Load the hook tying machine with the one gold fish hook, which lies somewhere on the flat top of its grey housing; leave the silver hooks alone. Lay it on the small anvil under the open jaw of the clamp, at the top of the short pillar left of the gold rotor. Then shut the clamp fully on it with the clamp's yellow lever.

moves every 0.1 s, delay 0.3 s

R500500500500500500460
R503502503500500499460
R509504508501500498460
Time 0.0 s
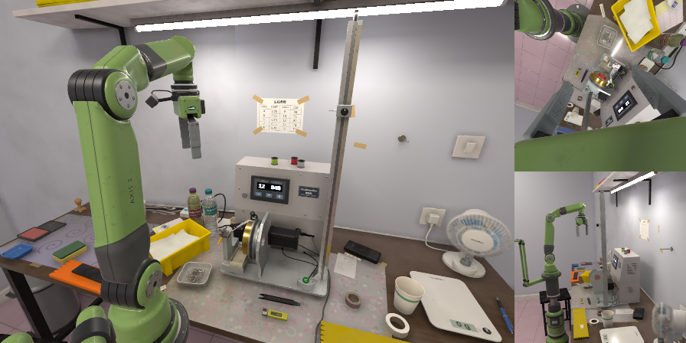C521 R454543403500600500453500588104

R519508517503501496460
R529510527504501493460
R538512535505501490460
R543513539506501489460
R544513540506502489460
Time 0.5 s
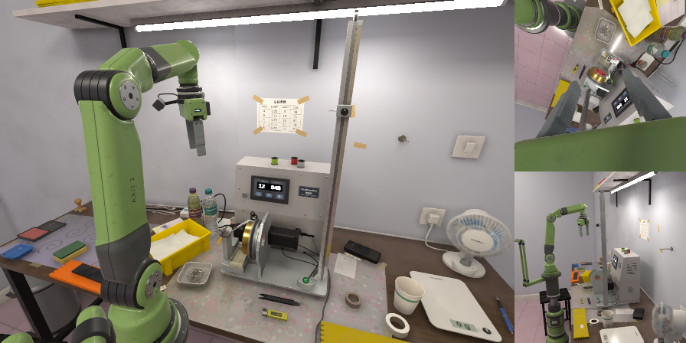C521 R461545410505600503453500588063

R545514541506502489462
R545513541506501489500
R545513541506501488500
R545512542506501488500
R546512542507502488500
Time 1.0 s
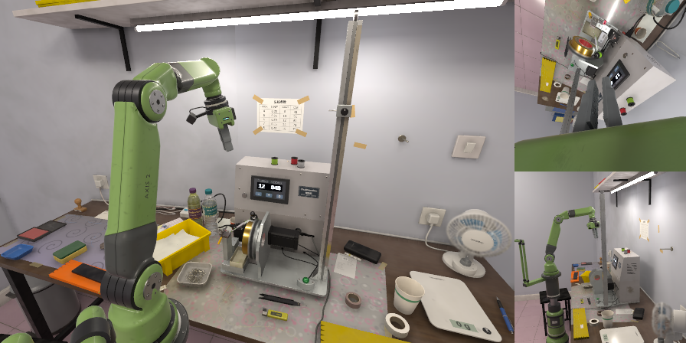C521 R483552429524596511456500590000

R546511541507502489500
R545510541506501489500
R545509541506501488500
R544508540506501488500
R541508538505501489500
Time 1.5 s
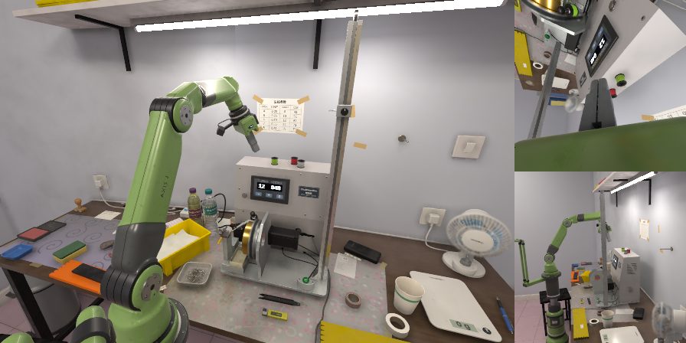C521 R506558450542589519458500591000

R538509535505501489500
R531508528505501490500
R523506522504501492500
R515504515503501495500
R509504509502500497500
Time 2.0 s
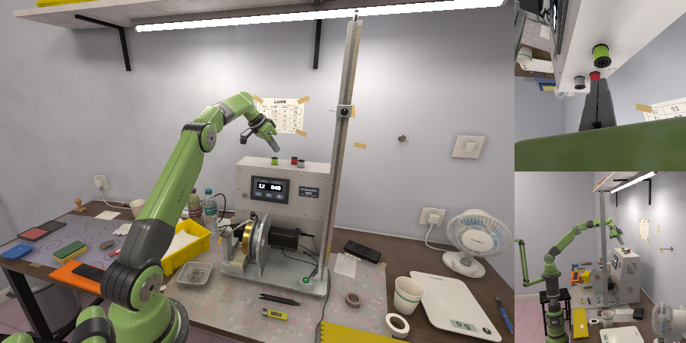C521 R526563467558578525460500592000

R505501505501500498500
hold
hold
hold
hold
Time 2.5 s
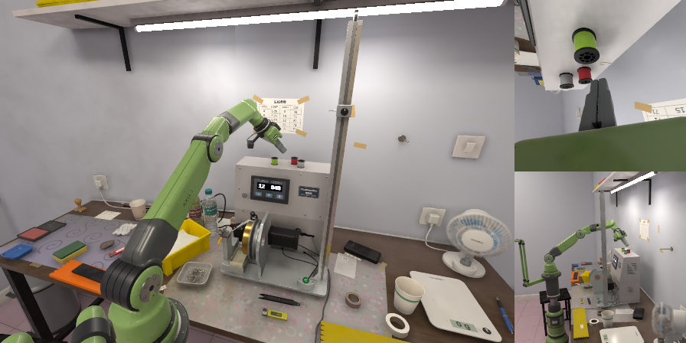C521 R531565472562574526461500592000

R502502501500500499500
R504505503501501498500
R507510507502502496500
R510513510502503495500
R511516511502504494500
R511515510502504495500
R508512507502503496500
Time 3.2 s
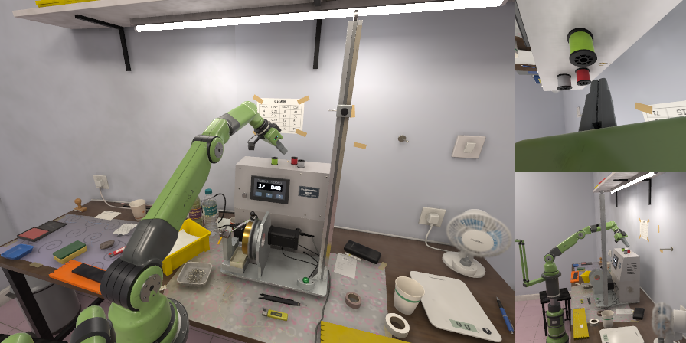C521 R533567473566571527463500593000

R505509503
R501507501
R499504501
R495503501
R490503502
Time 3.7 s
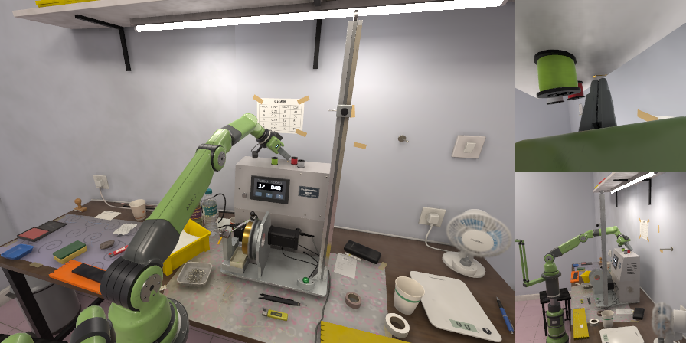C521 R537574477571566525467500594000

R485503502499500501500
R483503502499500502500
R484503501499500503500
R483503501
R483503500499499504500
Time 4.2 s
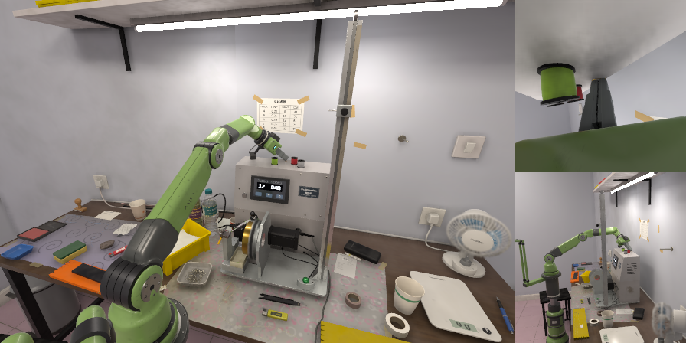C521 R533574477572565524467500595000

R482503499498499504500
R481503499498499505500
R483503499498497506500
R485503500498492506500
R487503500497486505500
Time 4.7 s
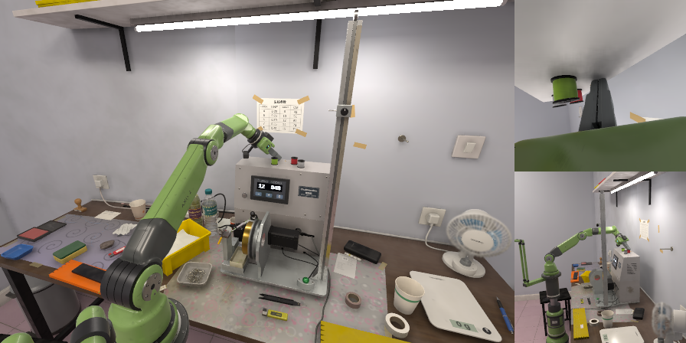C521 R526574478569569524467500594000

R487503500497483505500
R488503500497482506500
R488503500496482507500
R488503500495483506500
R488503499495483506500
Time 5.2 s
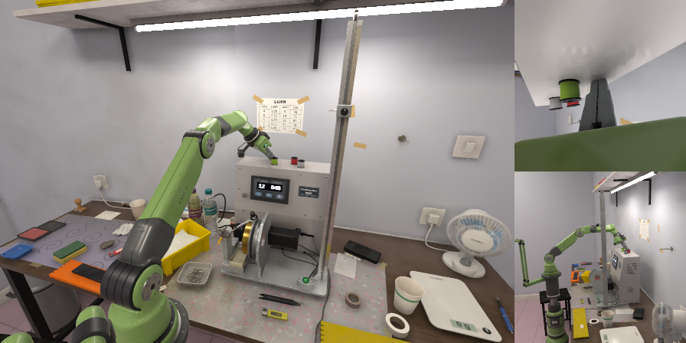C521 R519575478557575533449500586000

R488503499494483506500
R488503498494482506500
R488503498494482505500
R488503498495482504500
R488503498495482504500
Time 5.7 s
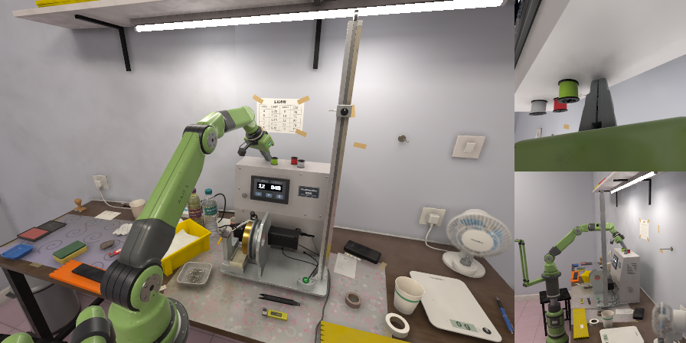C521 R514575477538583540426500568000

R488503497495482503500
R488503497495482502500
R488503496495482502500
R488503496495482502500
R488503496496481502500
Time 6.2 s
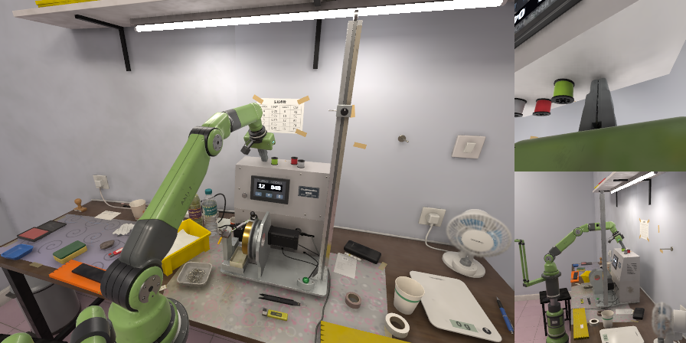C521 R509576476520589542409500542000

R488503495496481502500
R488502495497481501500
R488502495497482501500
R488502494497482501500
R489502494498482500500
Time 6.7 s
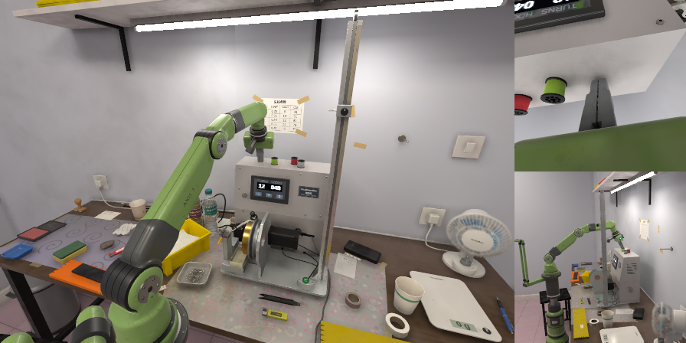C521 R504576475505591540401500512000

R489502494499482500500
R489502494499482500500
R488502494499481501500
R489502494500481501500
R489502494501482501500
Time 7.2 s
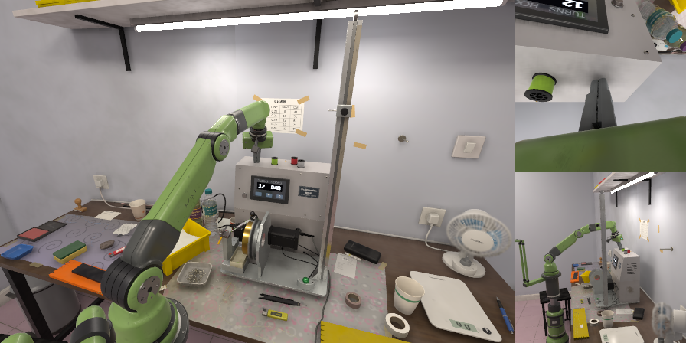C521 R498576472493592538402501480000

R489502493501482501500
R489502493501482502500
R489502493502482502500
R489501493503482503500
R489501493503482504500
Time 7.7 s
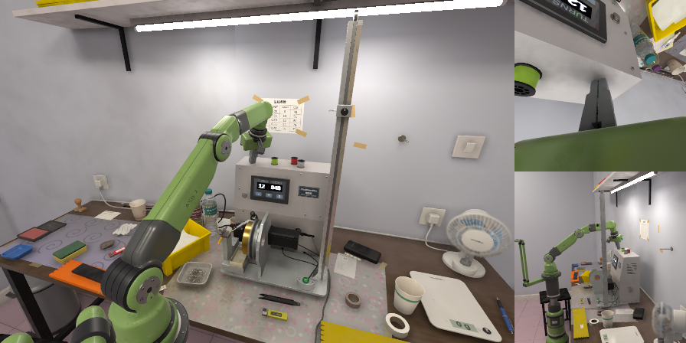C521 R493576469481592535413501451000

R490501494503484504500
R491501495502487503500
R492501496502489503500
R494502498501492502500
R497502499500495502500
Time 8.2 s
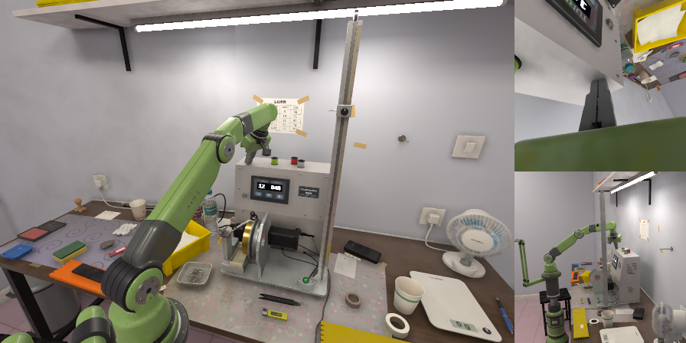C521 R489576466467589532431501427000

R498502499500498501500
hold
R499502500
hold
hold
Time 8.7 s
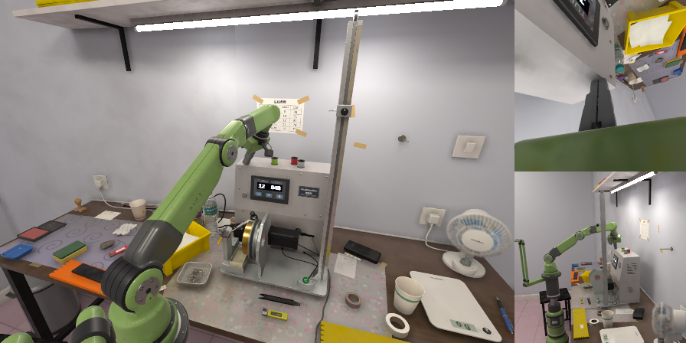C521 R487576465462587530439501421000

R499500500
R499497500
R500494501
R500492501
R498492502503500504500
R494491504505500507500
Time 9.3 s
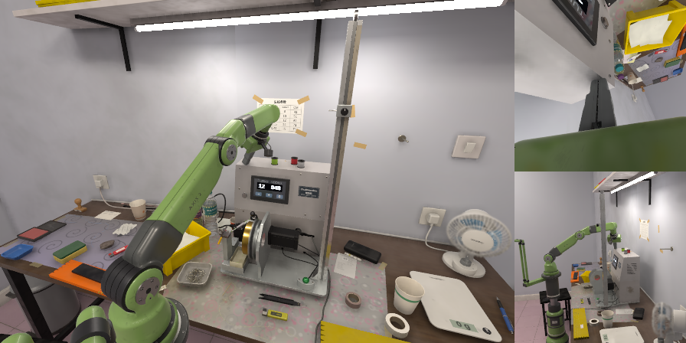C521 R487575465462587530439500421000

R496494503504500506500
hold
hold
hold
hold
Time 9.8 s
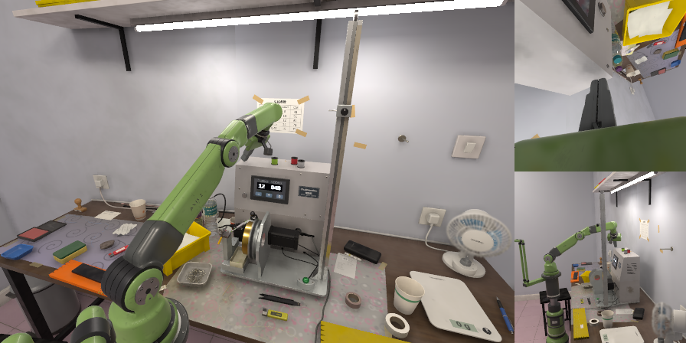C521 R485572467456583534439500421000

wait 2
R504498502500507499500
R510495504499515498500
R519491507497527497500
R527489509496538497500
R533488510496544497500
R538489510497545499500
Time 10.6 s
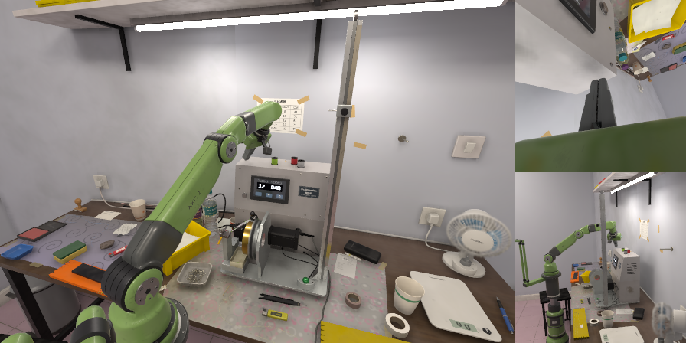C521 R489570468465585540424500435000

R543493511500545500500
R546497511504544500500
R547499510507542499500
R547500508508540498500
R545501507507537497500
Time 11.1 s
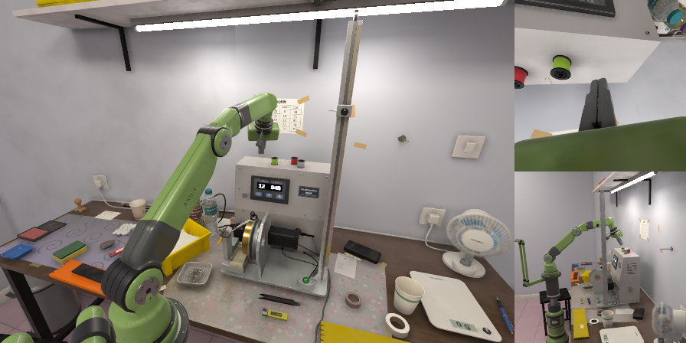C521 R509566473503586551400500505000

R539501506506533497500
R529501504504524497500
R518500502503516498500
R508500501
R503500501
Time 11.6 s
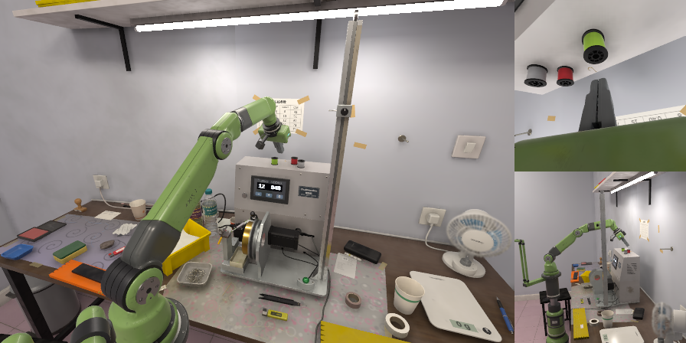C521 R529566476536580548420500560000

hold
hold
hold
R500502501
R502505502
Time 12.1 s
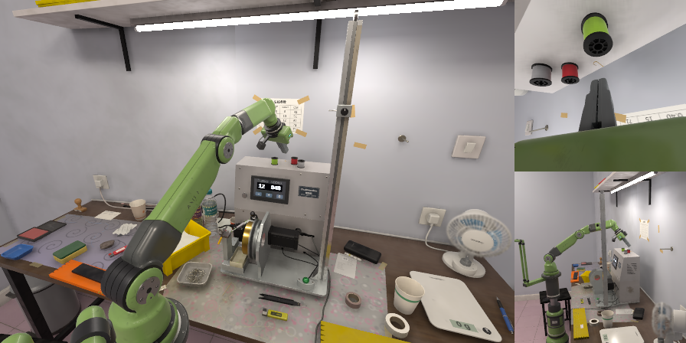C521 R531566476540579547424500565000

R504512504
R506516505499499500500
R506517505499498501500
R506515504
R504511502500499500500
R501509501
